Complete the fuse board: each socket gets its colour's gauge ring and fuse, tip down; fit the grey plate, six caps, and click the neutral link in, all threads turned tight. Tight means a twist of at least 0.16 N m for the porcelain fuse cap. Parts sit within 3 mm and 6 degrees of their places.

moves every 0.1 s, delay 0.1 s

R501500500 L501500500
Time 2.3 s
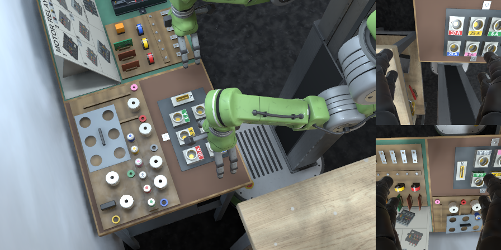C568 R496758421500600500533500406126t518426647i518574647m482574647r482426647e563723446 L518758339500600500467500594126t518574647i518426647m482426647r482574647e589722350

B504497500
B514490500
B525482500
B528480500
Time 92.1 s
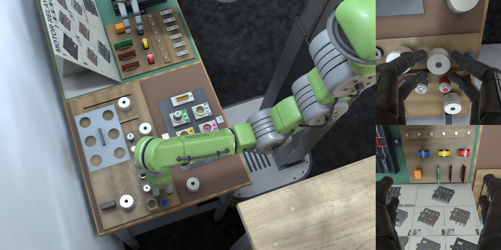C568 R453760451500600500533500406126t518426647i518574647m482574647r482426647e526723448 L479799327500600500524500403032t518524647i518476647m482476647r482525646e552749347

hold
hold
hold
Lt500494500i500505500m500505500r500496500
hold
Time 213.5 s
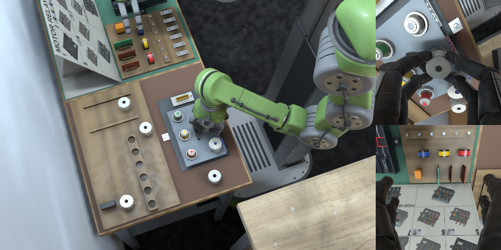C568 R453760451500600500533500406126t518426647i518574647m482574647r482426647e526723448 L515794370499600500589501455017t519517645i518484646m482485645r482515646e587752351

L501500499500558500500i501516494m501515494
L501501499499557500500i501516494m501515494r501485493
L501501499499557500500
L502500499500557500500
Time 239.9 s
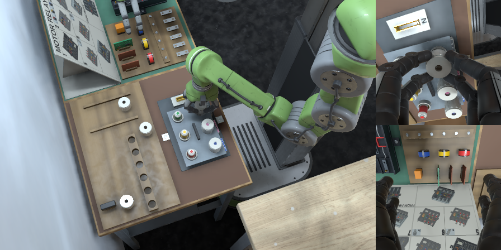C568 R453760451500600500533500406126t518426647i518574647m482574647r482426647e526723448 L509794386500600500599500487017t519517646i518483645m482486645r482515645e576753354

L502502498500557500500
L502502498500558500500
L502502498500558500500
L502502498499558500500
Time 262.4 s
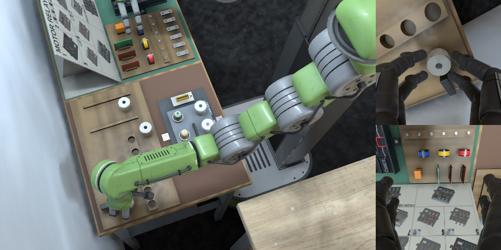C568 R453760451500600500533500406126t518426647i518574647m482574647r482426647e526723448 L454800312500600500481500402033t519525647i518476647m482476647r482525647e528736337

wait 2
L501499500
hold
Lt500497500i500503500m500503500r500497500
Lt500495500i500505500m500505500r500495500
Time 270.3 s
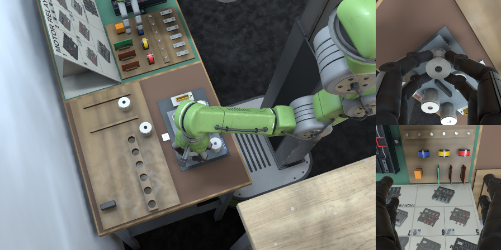C568 R453760451500600500533500406126t518426647i518574647m482574647r482426647e526723448 L502794349500600501416499555015t519516645i518484645m482484645r482516645e579743354

L500501500500558500500
L500501500500556500500t500492497i500512496m500512496r500488496
L501501500500547501500t500497499i500504499m500504499r500496499
L501501500500537501500t500501500i500499500m500499500r500501500
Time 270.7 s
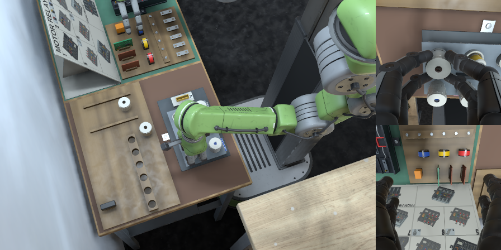C568 R453760451499600500533500406126t518426647i518574647m482574647r482426647e526723448 L502794349500600500484500599016t519516645i518484645m482484645r482516645e579741354

L501501500500521500500t500502500i500499500r500501500
L501501500500507500500t500502500i500499500m500498500r500501500
L501501500500501500500t500503500i500498500m500498500r500502500
Lt500503500i500497500m500497500r500503500
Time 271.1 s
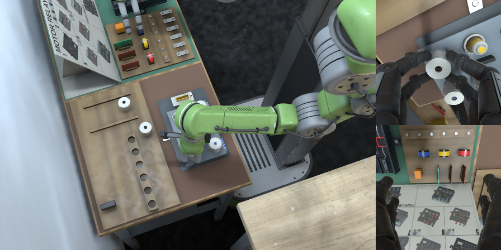C568 R453760451500600500533500406126t518426647i518574647m482574647r482426647e526723448 L502795349499600500510500599021t519519646i518482646m482482646r482518646e579740354

Lm500497500r500503500
L501499500500497500500m500498500
L501499500500486500500t499501500i500498500m500498500
L501499500500472500500t499502501m500498501r500502501
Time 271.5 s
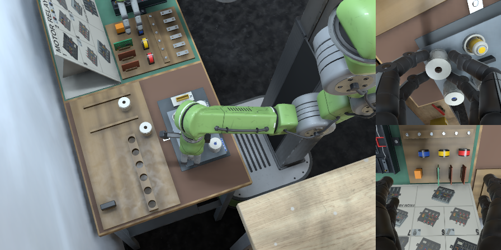C568 R453760451500600500533500406126t518426647i518574647m482574647r482426647e526723448 L502795349500600500506500600026t519521646i518479646m482479646r482521646e579740354

L501499500500457500500i500498501m500498501
L500498500500448500500i500498501m500498501
L501499500500444500500t500501500r500501500
L501498500500443500500i500499500r500501500
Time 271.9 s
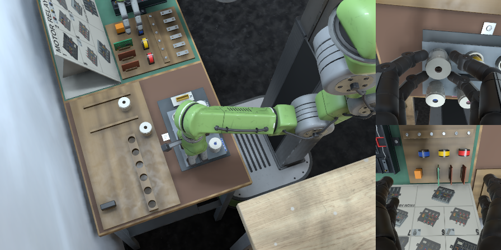C568 R453760451500600500533500406126t518426647i518574647m482574647r482426647e526723448 L502794349500600500444500583030t518523647i518477647m482477647r482523647e579743354

L502499500500443500500
L501499500500443500500
L501499500500443500500
L501499500500443500500
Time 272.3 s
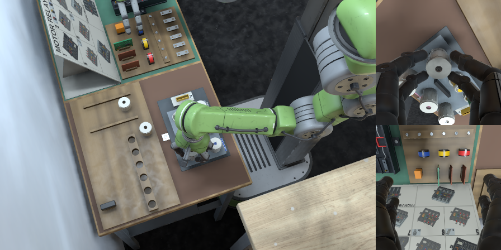C568 R453760451500600500533500406126t518426647i518574647m482574647r482426647e526723448 L502794349499600500401499513031t518524646i518476647m482477647r482523647e578745354

L501500500500443500500
L501500501500443500500
L501500500500443500500
L501499500501443500500
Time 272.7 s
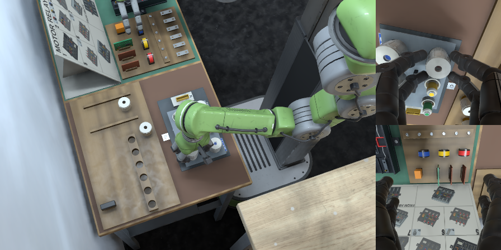C568 R453760451500600500533500406126t518426647i518574647m482574647r482426647e526723448 L502794349499600500432499427031t518524646i518476647m482477647r482523647e578748354

L501499500501443500500
L501500500500443500500
L501500500500443500500
L501500500501443500500
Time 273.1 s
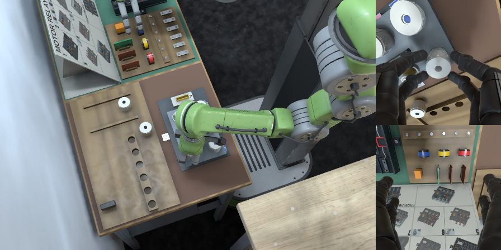C568 R453760451500600500533500406126t518426647i518574647m482574647r482426647e526723448 L502794349499600500499500400031t518524646i518476647m482477647r482523647e578750354

L501500500501443500500
L501500500500443500500
L501499500500442500500
L501499500501443500500
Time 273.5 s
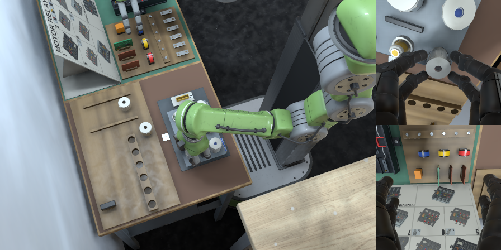C568 R453760451500600500533500406126t518426647i518574647m482574647r482426647e526723448 L502794349499600500574500433031t518524646i518476647m482477647r482523647e577751354

L501500500501443500500
L501500500500443500500t500498500i500503500m500503500r500497500
L501500500500443500500t500496500i500505500m500505500r500495500
L501499500501445500500t500496500i500505500m500505500
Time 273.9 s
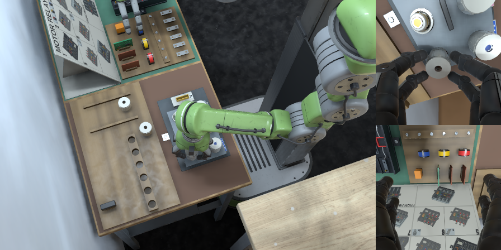C568 R453760451500600500533500406126t518426647i518574647m482574647r482426647e526723448 L502794349499600500599501512029t518523646i518477647m482478647r482522647e577753354

L501500500501452500500t500496500i500505500m500505500r500495500
L501500500500463500500t500499500i500502499m500502499r500498499
L501500500500479500500t500495498i500508497m500509497r500492497
L501500500500493500500t500490496i500515494m500516494r500485494
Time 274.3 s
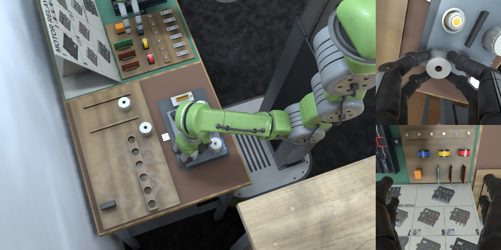C568 R453760451500600500533500406126t518426647i518574647m482574647r482426647e526723448 L502794349499600500573500568022t518519646i518481646m482481647r482518646e577753354

L501499500500499500500t500492497i500513496m500514495r500487496
Li500512496
hold
hold
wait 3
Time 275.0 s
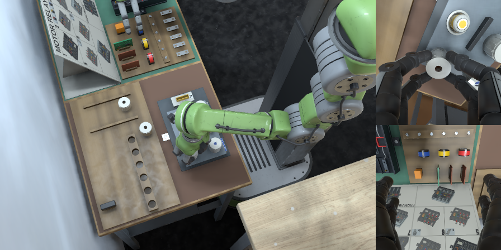C568 R453760451500600500533500406126t518426647i518574647m482574647r482426647e526723448 L502794349500600500571500570018t519518646i518483646m482483646r482517646e576753354

hold
L501498500500514500500
L501498500500530500500
L501499501500543500500
L501499501500552500500t500493497i500512495r500487495
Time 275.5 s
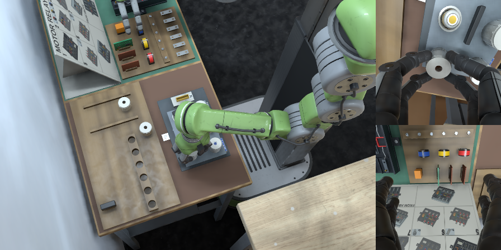C568 R453760451500600500533500406126t518426647i518574647m482574647r482426647e526723448 L502794349500600500596500529018t519517646i518483646m482484646r482517646e576753354

L502499500500556501500t500491497i500514494m500514494r500486494
L502499500500557501500t499490496i500516493m500516493r500484493
L501499501500557500500t499490496i500517493m500517493r500483493
L501498501499557500500r500484493
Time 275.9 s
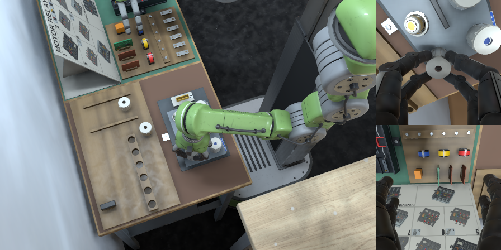C568 R453760451500600500533500406126t518426647i518574647m482574647r482426647e526723448 L502794349500600500590500457017t519517645i518484646m482484646r482516645e577752354

L501498500500557500500
L502498500500558500500
L502498500500557501500
L502499500499557501500
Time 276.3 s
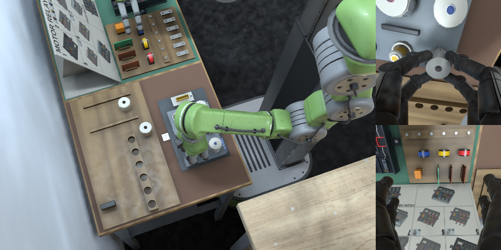C568 R453760451500600500533500406126t518426647i518574647m482574647r482426647e526723448 L502794349500600501527501404017t519517645i518484646m482484646r482516645e577750354

L501499500499557500500
L501498500500557500500
L501498500500558500500
L501499500500557501500
